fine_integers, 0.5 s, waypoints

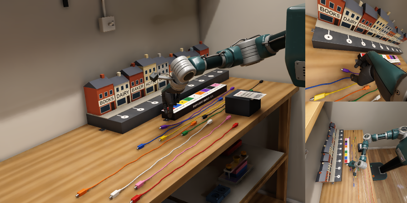R 581 48 64, 5 8 -100, 83 -56 0, 12, tips 15 28 124, 15 66 126, 7 43 74, -10 40 66, -22 39 60. Base. Camera -221 1047 550, 62 -71 -32, -77 -64 -8
58127,4776,6444,-27264,-14557,-1288,1229,1522,2753,12429,1493,6647,12578,663,4317,7424,-986,4046,6599,-2165,3917,5977,0,0,0

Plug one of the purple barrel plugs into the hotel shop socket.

56000,2913,5436,-24677,-13425,-6592,1239,1487,2749,12443,1477,6686,12583,651,4331,7433,-992,4062,6593,-2123,3933,5966,1,8,0
